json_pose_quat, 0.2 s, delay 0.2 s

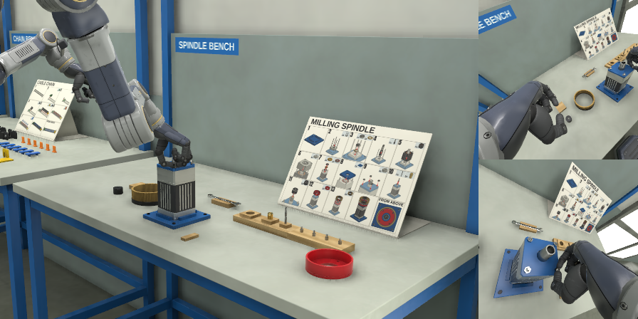R 479 -35 1008, 0 0 -100, 88 -47 -1, 0, tips 18 35 105, 19 56 108, 6 43 70, -10 41 62, -21 40 56. L 462 352 1153, -8 -33 -94, -97 25 -1, 8, tips 18 -30 106, 18 -64 108, 6 -43 74, -10 -40 66, -21 -39 59. Base. Camera -478 -1222 1382, 70 68 -22, 70 -71 1
{"right": {"position": [0.479, -0.035, 1.008], "rotation": [0.003, -0.858, -0.513, 0.001], "gripper": 0.000, "thumb": [0.018, 0.035, 0.105], "index": [0.019, 0.056, 0.108], "middle": [0.006, 0.043, 0.070], "ring": [-0.010, 0.041, 0.062], "little": [-0.021, 0.040, 0.056]}, "left": {"position": [0.462, 0.352, 1.153], "rotation": [0.133, 0.601, -0.780, 0.107], "gripper": 0.008, "thumb": [0.018, -0.030, 0.106], "index": [0.018, -0.064, 0.108], "middle": [0.006, -0.043, 0.074], "ring": [-0.010, -0.040, 0.066], "little": [-0.021, -0.039, 0.059]}, "base": [0.000, 0.000, 0.000]}

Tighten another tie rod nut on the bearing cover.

{"right": {"position": [0.477, -0.032, 1.005], "rotation": [-0.002, -0.986, -0.164, 0.004], "thumb": [0.018, 0.038, 0.104], "index": [0.020, 0.051, 0.106], "middle": [0.006, 0.043, 0.068], "ring": [-0.010, 0.041, 0.061]}, "left": {"position": [0.462, 0.352, 1.152], "rotation": [0.134, 0.601, -0.780, 0.107], "gripper": 0.009, "thumb": [0.018, -0.031, 0.107], "index": [0.017, -0.064, 0.108], "middle": [0.006, -0.044, 0.074], "ring": [-0.010, -0.040, 0.065]}}
